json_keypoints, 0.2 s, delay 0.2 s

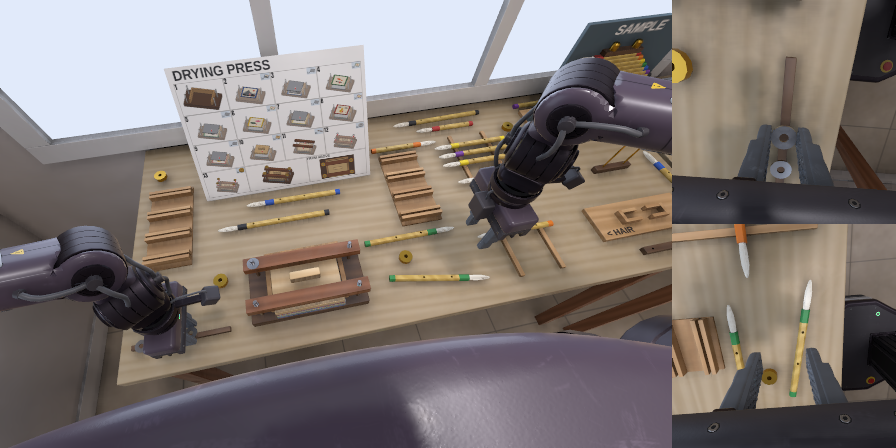R 359 -332 932, 0 0 -100, -100 -1 0, 40. L 316 231 816, 0 0 -100, -100 0 0, 23. Base. Head -12 59. Camera 121 -14 1455, 50 -10 -86, -20 -98 0
{"right": {"points": [359.1, -331.9, 1051.6, 389.1, -331.7, 931.6, 328.9, -332.1, 931.6]}, "left": {"points": [316.0, 230.7, 935.7, 294.7, 230.8, 815.6, 337.8, 230.6, 815.7]}, "base": [0.0, 0.0, 0.000], "head": [-0.202, 1.030]}

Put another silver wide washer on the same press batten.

{"right": {"points": [358.3, -331.7, 1052.0, 388.5, -331.5, 932.0, 328.2, -331.9, 932.0]}, "left": {"points": [326.7, 192.9, 1003.4, 316.8, 193.1, 883.4, 336.8, 193.0, 883.4]}, "base": [0.0, -0.2, 0.000], "head": [-0.199, 1.027]}
